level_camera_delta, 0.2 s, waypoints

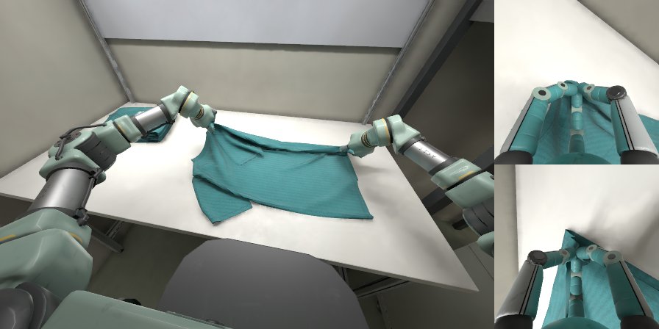R 436 450 553, 12 78 61, -34 61 -71, 2, tips 0 -10 143, 8 3 143, -8 4 143. L -163 386 662, 13 71 70, 61 -61 51, 1, tips 0 10 143, 5 -4 142, -7 -4 142. Base. Camera 492, 0 70 72, 100 0 0

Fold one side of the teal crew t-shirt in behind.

R500501500498500501522t500523485i471485475m529484475 L499517520500500500523t500477484i474516476m528516475 B500500500
